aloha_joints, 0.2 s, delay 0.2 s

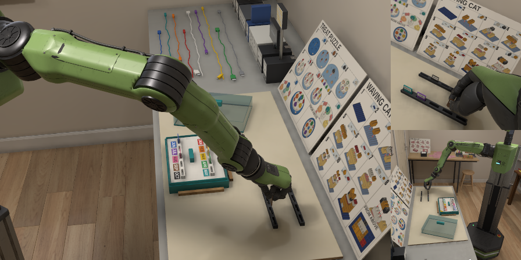R joints -59 94 81 -13 144, 360 -630 897, 16 13 -98, 62 -79 0, 0, tips 15 40 124, 24 54 125, 7 53 125, -10 41 58. Torso joints 788. Base. Camera -589 -1042 1789, 69 46 -55, 53 -85 -5
[-1.029, 1.643, 1.414, -0.226, 2.512, 0.00, 0.015, 0.040, 0.124, 0.024, 0.054, 0.125, 0.007, 0.053, 0.125, -0.010, 0.041, 0.058, 0.788, 0.000, 0.000, 0.000]

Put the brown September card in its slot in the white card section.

[-1.028, 1.641, 1.414, -0.226, 2.510, 0.00, 0.016, 0.049, 0.121, 0.023, 0.049, 0.123, 0.006, 0.049, 0.123, -0.010, 0.043, 0.055, 0.791, 0.000, 0.000, 0.000]
